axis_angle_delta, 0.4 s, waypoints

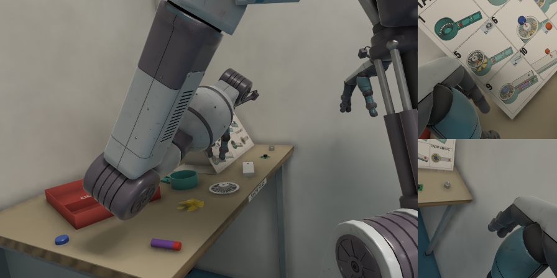R 496 -339 188, 0 0 -100, 100 0 0, 119, tips 21 -14 152, 30 130 154, 6 130 155. L 558 156 88, 1 0 -100, -84 -54 -1, 18, tips 21 -31 153, 23 -85 154, 9 -55 92. Base. Camera -432 378 358, 96 -20 -21, -22 -97 -8

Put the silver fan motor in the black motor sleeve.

right position: 0.0 0.0 0.0; rotation: 0.88 -0.46 0.10 0.1; thumb: 0.0 0.0 0.0; index: 0.0 0.0 0.0; middle: 0.0 0.0 0.0
left position: 2.3 -15.0 2.7; rotation: -0.01 -0.01 -1.00 15.5; gripper: 1.9; thumb: 0.0 0.1 0.0; index: 0.0 -0.1 0.0; middle: 0.0 0.0 0.0
base: 0.0 0.0 0.0
